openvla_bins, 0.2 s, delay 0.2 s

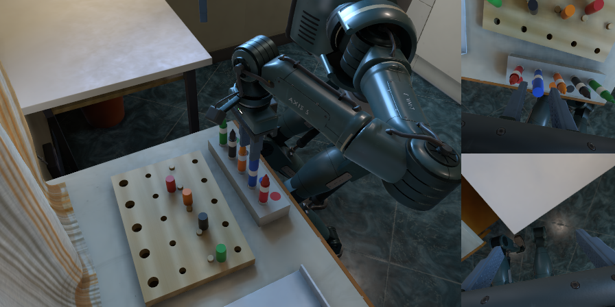R -79 -420 1070, -1 68 74, -7 -73 67, 110. L 39 -12 757, -1 68 74, -43 -67 61, 33. Base. Camera 727, 1 -68 -74

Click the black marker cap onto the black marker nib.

128 128 128 128 128 128 255 103 156 125 129 127 129 77 128 128 128
